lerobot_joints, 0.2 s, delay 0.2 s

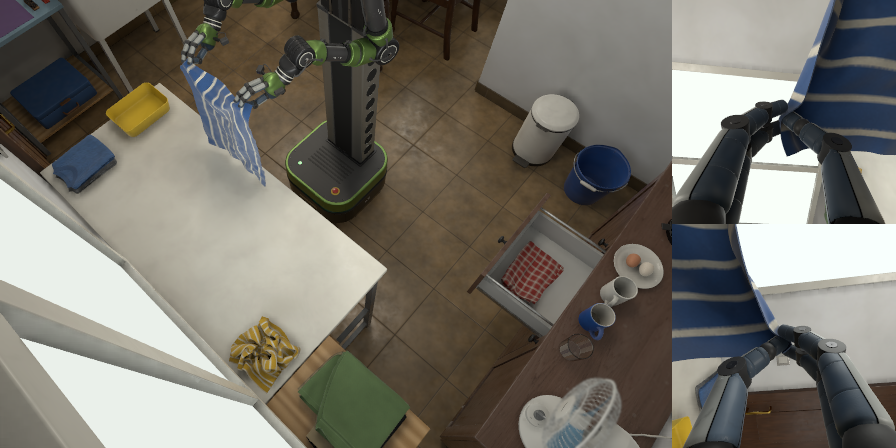R joints -4 -20 142 12 -73 -12, 512 -137 719, 95 31 0, 0 -1 100, 0, tips 0 -4 145, 12 2 147, -12 3 147. L joints -14 -20 141 -1 -71 2, 513 122 719, 98 -21 0, 0 0 -100, 0, tips 0 6 146, 12 -4 148, -12 -2 146. Torso joints 842. Base. Camera 971 995 1827, -29 -31 -91, -68 73 -3
{"right_j1.pos": -3.7, "right_j2.pos": -20.0, "right_j3.pos": 141.6, "right_j4.pos": 11.8, "right_j5.pos": -72.9, "right_j6.pos": -12.4, "right_grip.pos": 0, "right_thumb_x.pos": 0.0, "right_thumb_y.pos": -3.6, "right_thumb_z.pos": 144.9, "right_index_x.pos": 11.5, "right_index_y.pos": 1.9, "right_index_z.pos": 146.8, "right_middle_x.pos": -11.5, "right_middle_y.pos": 3.0, "right_middle_z.pos": 147.2, "left_j1.pos": -13.8, "left_j2.pos": -20.0, "left_j3.pos": 141.4, "left_j4.pos": -1.4, "left_j5.pos": -71.2, "left_j6.pos": 1.6, "left_grip.pos": 0, "left_thumb_x.pos": 0.0, "left_thumb_y.pos": 5.8, "left_thumb_z.pos": 145.9, "left_index_x.pos": 11.5, "left_index_y.pos": -4.3, "left_index_z.pos": 148.1, "left_middle_x.pos": -11.5, "left_middle_y.pos": -1.6, "left_middle_z.pos": 146.2, "t1.pos": 841.9, "forward.pos": 0.0, "left.pos": 0.0, "turn_left.pos": 0.0}

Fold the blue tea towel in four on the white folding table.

{"right_j1.pos": -3.7, "right_j2.pos": -20.0, "right_j3.pos": 141.6, "right_j4.pos": 11.7, "right_j5.pos": -72.9, "right_j6.pos": -12.4, "right_grip.pos": 0, "right_thumb_x.pos": 0.0, "right_thumb_y.pos": 22.5, "right_thumb_z.pos": 128.3, "right_index_x.pos": 11.5, "right_index_y.pos": -19.1, "right_index_z.pos": 134.7, "right_middle_x.pos": -11.5, "right_middle_y.pos": -19.8, "right_middle_z.pos": 134.6, "left_j1.pos": -13.8, "left_j2.pos": -20.0, "left_j3.pos": 141.4, "left_j4.pos": -1.4, "left_j5.pos": -71.1, "left_j6.pos": 1.6, "left_grip.pos": 0, "left_thumb_x.pos": 0.0, "left_thumb_y.pos": -21.6, "left_thumb_z.pos": 128.9, "left_index_x.pos": 11.5, "left_index_y.pos": 19.8, "left_index_z.pos": 134.6, "left_middle_x.pos": -11.5, "left_middle_y.pos": 18.8, "left_middle_z.pos": 134.9, "t1.pos": 841.9, "forward.pos": 0.0, "left.pos": 0.0, "turn_left.pos": 0.0}
